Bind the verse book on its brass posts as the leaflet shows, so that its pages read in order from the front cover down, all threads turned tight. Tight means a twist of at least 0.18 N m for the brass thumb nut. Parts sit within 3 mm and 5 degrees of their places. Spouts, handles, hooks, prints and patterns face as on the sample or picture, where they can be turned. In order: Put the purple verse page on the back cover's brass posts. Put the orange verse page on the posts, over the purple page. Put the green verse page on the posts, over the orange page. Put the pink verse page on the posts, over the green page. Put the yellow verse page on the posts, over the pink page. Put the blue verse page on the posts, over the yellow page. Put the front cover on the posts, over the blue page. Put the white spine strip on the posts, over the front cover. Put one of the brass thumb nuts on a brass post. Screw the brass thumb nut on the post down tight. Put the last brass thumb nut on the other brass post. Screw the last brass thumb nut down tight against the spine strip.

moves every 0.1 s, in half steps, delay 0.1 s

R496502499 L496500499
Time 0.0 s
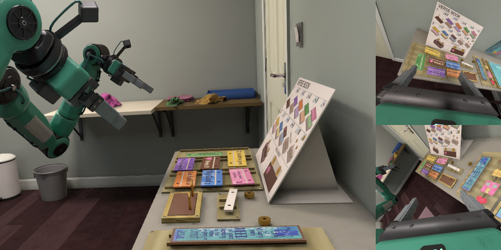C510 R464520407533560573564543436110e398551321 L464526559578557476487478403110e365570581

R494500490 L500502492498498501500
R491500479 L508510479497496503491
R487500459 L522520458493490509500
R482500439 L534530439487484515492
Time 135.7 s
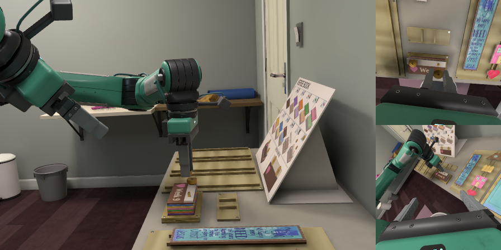C510 R460520392533560572564542436110e389552312 L496566448500600500483500401025e455524533

L496540499
L498542499
L498534499
L498520499
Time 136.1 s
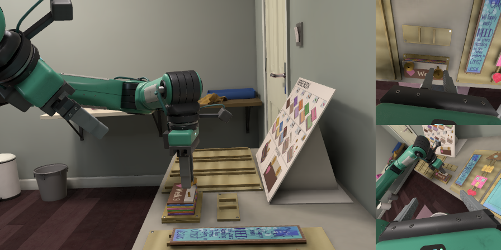C510 R460520392533560572564542435110e389552312 L496573448500600500483500402025e454528533

L496514501
L498514501
L498514501500500500500
hold
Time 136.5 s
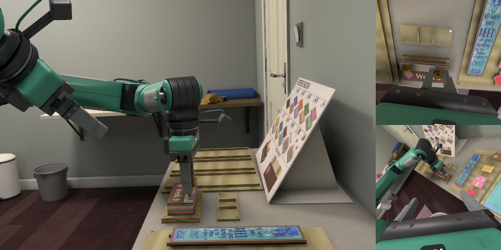C510 R460520392534560572564542436110e389552312 L496576448500600500483500402025e454529533

hold
L498506501
L498500501
L498498501
L499498504
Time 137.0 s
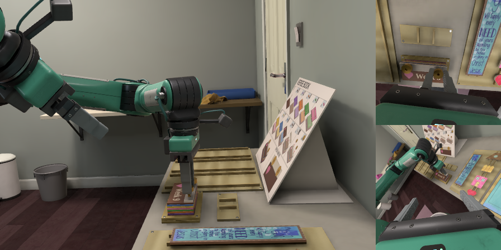C510 R460520392533560573564542435110e389553312 L496576448500600500483500402025e454529533

hold
hold
hold
hold
hold
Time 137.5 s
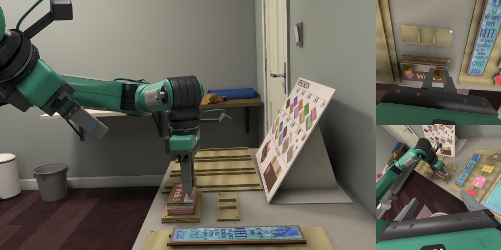C510 R460520392533560572564542436110e389552312 L496575448500600500483500402025e454528533

hold
L498500501
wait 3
L498502501
L498504501
L498508499
L498508499
L496508501
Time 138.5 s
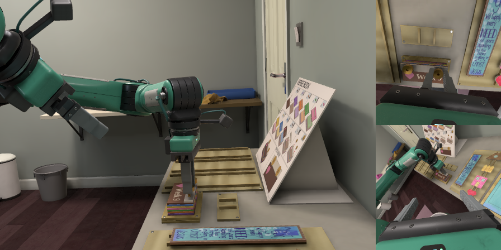C510 R460520392533560572564542435110e389552312 L496576448500600500483500402025e454529533

L496508501
hold
hold
hold
L498506501500548500500
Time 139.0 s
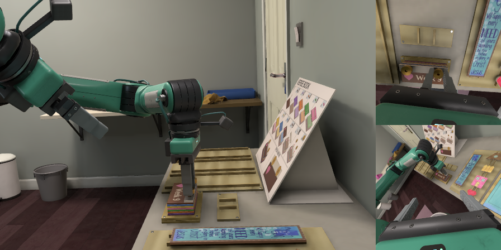C510 R460520392533560572564542436110e389552312 L496577448500600500483500402025e454529534

L498506501500598500500
L498506501502618501500
L498506501502620501500
L498506501500620500500
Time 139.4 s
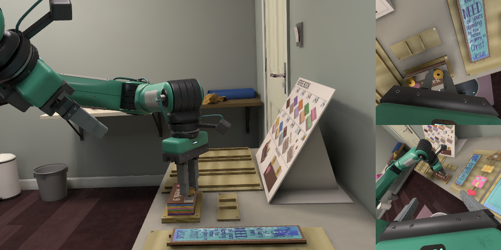C510 R460520392533560572564542435110e389552312 L496577448500600500425500433025e454527534

L498506501501620498500
L498506501502620499500
L499506502502620501500
L499506502502620501500
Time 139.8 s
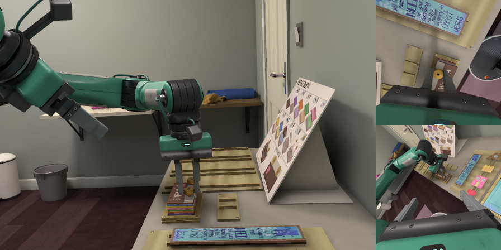C510 R460520392533560572564542436110e389553312 L496577448500600500400500504025e454525534

L499506502501620498500
L499506502501620498500
L499506502500620500500
L499506502500620500500
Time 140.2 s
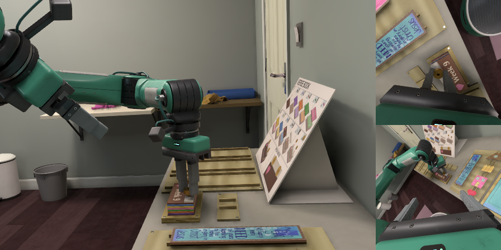C510 R460520392533560572564542436110e389552312 L496577448500600500449500586025e455522535

L500506500501620498500
L500506500501620498500
L500506500501622498500
L500506500502622499500
